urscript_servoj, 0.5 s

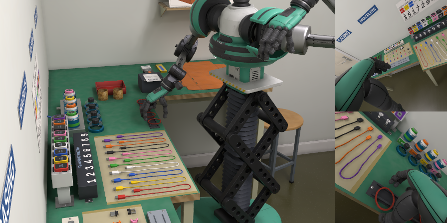R joints -3 47 -42 133 -6 -82 72, 323 -166 834, 0 -1 -100, 97 -25 0, 73, tips 15 3 124, 24 91 126, 6 91 125, -10 40 67, -21 39 60. L joints 97 123 -49 119 111 -92 3, 236 476 1279, 0 0 -100, -100 0 0, 96, tips 15 12 123, 21 -106 124, 4 -106 125, -13 -107 122, -28 -104 102. Torso joints 329. Base. Camera 1121 1455 1634, -43 -81 -39, -88 47 0
servoj([-0.0466, 0.8175, -0.7318, 2.3228, -0.1119, -1.4247, 1.2586]) # right
rq_move(61) # right
set_thumb([0.015, 0.003, 0.124]) # right
set_index([0.024, 0.091, 0.126]) # right
set_middle([0.006, 0.091, 0.125]) # right
set_ring([-0.010, 0.040, 0.067]) # right
set_little([-0.021, 0.039, 0.060]) # right
servoj([1.6858, 2.1530, -0.8611, 2.0803, 1.9385, -1.5990, 0.0448]) # left
rq_move(0) # left
set_thumb([0.015, 0.012, 0.123]) # left
set_index([0.021, -0.106, 0.124]) # left
set_middle([0.004, -0.106, 0.125]) # left
set_ring([-0.013, -0.107, 0.122]) # left
set_little([-0.028, -0.104, 0.102]) # left
set_torso([0.329])
set_base([0.000, 0.000, 0.0000])

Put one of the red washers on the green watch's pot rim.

servoj([-0.0563, 0.8044, -0.7456, 2.2706, -0.1379, -1.3769, 1.2707]) # right
rq_move(73) # right
set_thumb([0.015, 0.008, 0.124]) # right
set_index([0.024, 0.089, 0.126]) # right
set_middle([0.006, 0.088, 0.125]) # right
set_base([0.000, 0.000, 0.0001])
